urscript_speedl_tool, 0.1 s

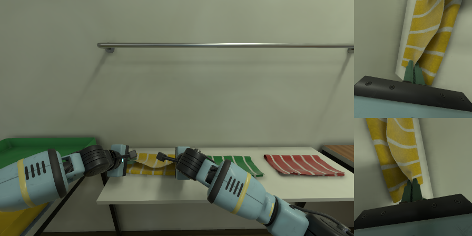R 2 398 484, -19 60 78, 1 -79 61, 2. L -192 398 493, 27 60 75, -1 78 -62, 2. Base. Head 0 22. Camera 415, 0 37 93, 100 0 0

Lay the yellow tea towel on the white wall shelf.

speedl(in_tool([0.012, -0.049, -0.027, 0.06, 0.00, 0.01]), a=5) # right
rq_move(255) # right
speedl(in_tool([0.003, 0.045, -0.032, -0.07, 0.00, -0.02]), a=5) # left
rq_move(255) # left
set_base([0.000, 0.000, 0.00])
set_head([0.00, 0.00])
